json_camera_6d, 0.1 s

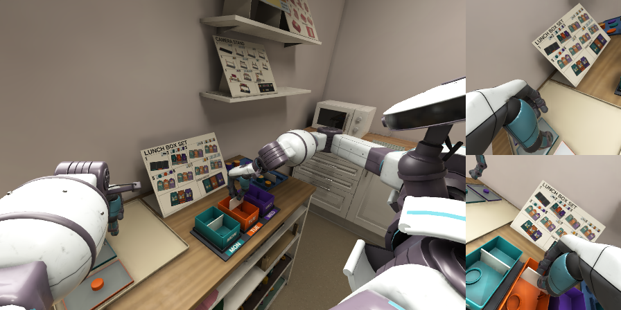R 17 169 868, -9 89 44, -77 -34 53, 0, tips 21 47 153, 34 66 154, 10 65 154. L -360 206 635, -7 91 41, 41 40 -82, 44, tips 22 -26 153, 34 -90 155, 9 -90 154. Base. Camera 628, 7 -91 -41
{"right": {"position": [0.017, 0.169, 0.868], "rotation": [-0.626, 0.291, -0.724, -0.775, -0.341, 0.532], "gripper": 0.000, "thumb": [0.021, 0.047, 0.153], "index": [0.034, 0.066, 0.154], "middle": [0.010, 0.065, 0.154]}, "left": {"position": [-0.360, 0.206, 0.635], "rotation": [0.910, -0.106, 0.400, 0.407, 0.400, -0.821], "gripper": 0.044, "thumb": [0.022, -0.026, 0.153], "index": [0.034, -0.090, 0.155], "middle": [0.009, -0.090, 0.154]}, "base": [0.000, 0.000, 0.000]}

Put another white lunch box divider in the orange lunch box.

{"right": {"position": [0.017, 0.174, 0.871], "rotation": [-0.626, 0.281, -0.728, -0.774, -0.337, 0.536], "gripper": 0.000, "thumb": [0.022, 0.063, 0.147], "index": [0.031, 0.058, 0.152], "middle": [0.008, 0.056, 0.149]}, "left": {"position": [-0.360, 0.206, 0.635], "rotation": [0.910, -0.106, 0.400, 0.407, 0.400, -0.821], "gripper": 0.044, "thumb": [0.022, -0.026, 0.153], "index": [0.034, -0.090, 0.154], "middle": [0.009, -0.090, 0.154]}, "base": [0.000, 0.000, 0.000]}
